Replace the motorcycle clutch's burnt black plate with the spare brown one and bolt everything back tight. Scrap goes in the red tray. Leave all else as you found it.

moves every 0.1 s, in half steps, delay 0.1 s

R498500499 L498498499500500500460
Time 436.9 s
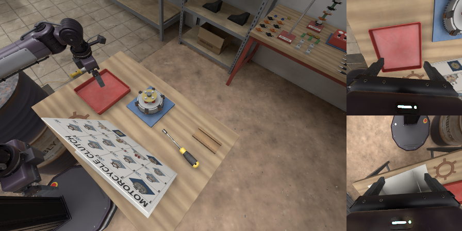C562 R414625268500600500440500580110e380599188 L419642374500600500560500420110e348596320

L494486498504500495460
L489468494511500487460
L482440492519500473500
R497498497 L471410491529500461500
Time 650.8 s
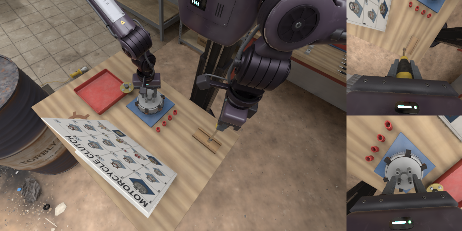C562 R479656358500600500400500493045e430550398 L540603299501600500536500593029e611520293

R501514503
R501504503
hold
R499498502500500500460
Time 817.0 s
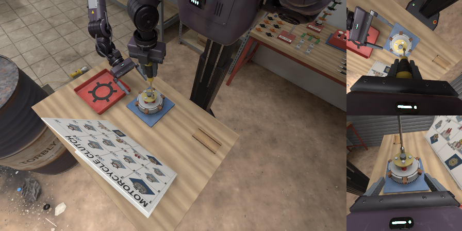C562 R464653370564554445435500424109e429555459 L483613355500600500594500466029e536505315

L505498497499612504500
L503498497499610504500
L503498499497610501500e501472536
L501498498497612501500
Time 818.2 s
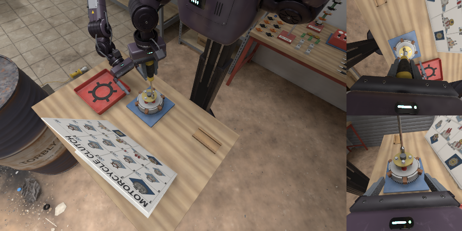C562 R464653370564554445435500424109e428555459 L483612353500600500409500459029e538492329

L506496502500410500500
L506500502502394501500
L506500502502390501500
L506498502500390500500
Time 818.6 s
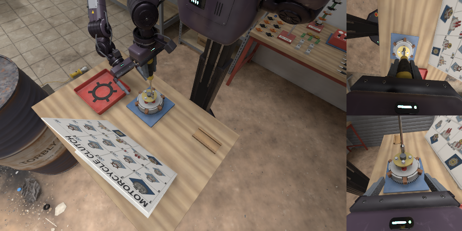C562 R464653370564554445435500424109e428554459 L483611354499600500455500411029e539497321

L503498503500392500500e492526479
L503498505500390500500
L503498505500390500500
L503500503502390501500e492530479
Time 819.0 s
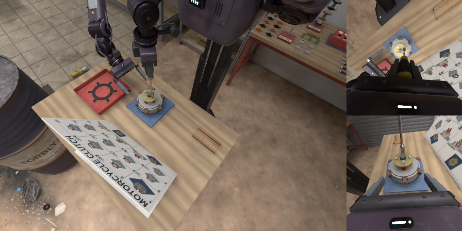C562 R464653370564554445435500424109e429555459 L483611354499600500536500407029e537503316

L502500501502390501500
L502498501500390500500
L502498501500392500500e490528484
L502498501500390500500
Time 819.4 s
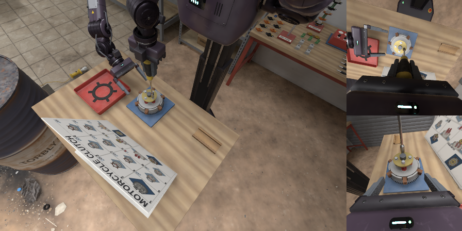C562 R464653370564554445435500424109e428554459 L483611354499600500593501464029e536509311

L501498503500390500500e492522491
L500500500500390500500e493518496
L500500500500390500500
L503500499502390501500e495526488
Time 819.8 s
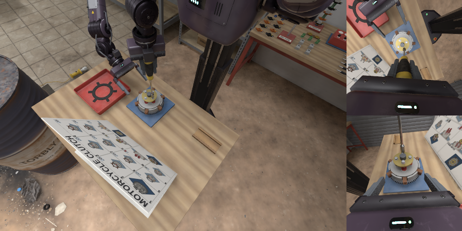C562 R464653370564554445435500424109e428554459 L483611354499600499589501546029e535514309

L503498499502390501500e497520491
L503498497500390500500e498504499
L504500499500398500500
L504500501500438500500
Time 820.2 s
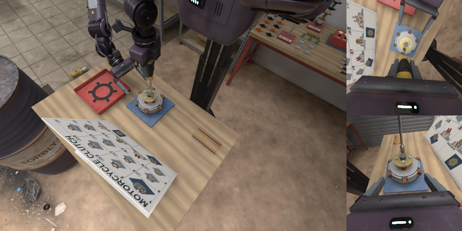C562 R464653370564554445435500424109e428554459 L482611354500600500535500594029e535516308

L502502501500478500500
L503506499
L504508499
hold
